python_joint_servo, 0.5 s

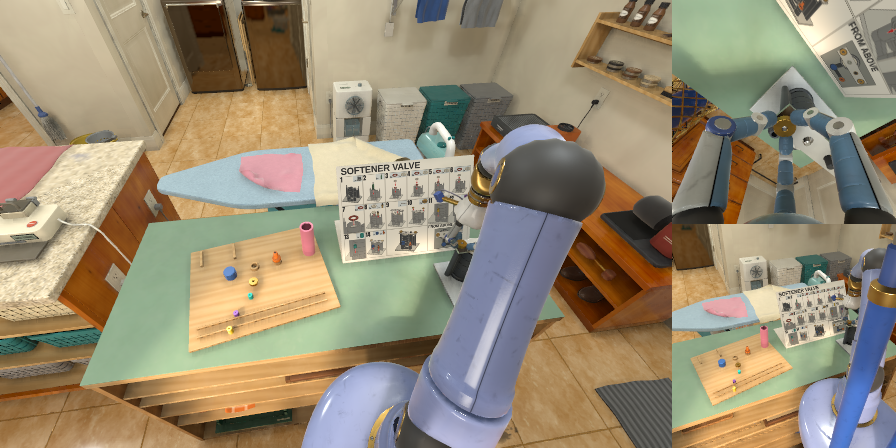R joints 32 30 1 94 -1 57 41, 474 -255 161, -1 0 -100, 30 -95 0, 23, tips 0 -18 144, 15 8 146, -19 14 145. Torso joints 574. Base. Camera 20 140 750, 69 -9 -72, -13 -99 0
arm.servo_j([0.558, 0.516, 0.013, 1.636, -0.014, 1.000, 0.722])
arm.gripper.move(0.023)
arm.move_thumb(0.000, -0.018, 0.144)
arm.move_index(0.015, 0.008, 0.146)
arm.move_middle(-0.019, 0.014, 0.145)
torso.move(0.574)
base.move(0.000, 0.000, 0.000)

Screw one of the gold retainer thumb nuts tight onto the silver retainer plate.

arm.servo_j([0.721, 0.525, 0.237, 1.640, -0.150, 1.008, -0.287])
arm.gripper.move(0.007)
arm.move_thumb(0.000, -0.019, 0.143)
arm.move_index(0.009, 0.001, 0.142)
arm.move_middle(-0.016, 0.013, 0.145)
